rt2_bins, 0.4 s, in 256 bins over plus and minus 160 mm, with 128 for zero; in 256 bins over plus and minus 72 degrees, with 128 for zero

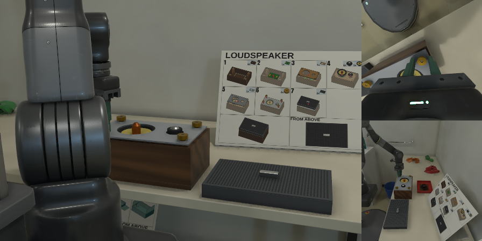R 413 156 124, 0 0 -100, 37 93 0, 34. Base. Camera -392 -328 381, 91 32 -26, 32 -95 -1

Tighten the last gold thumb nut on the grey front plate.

0 128 128 128 129 128 192 175 128 128 128
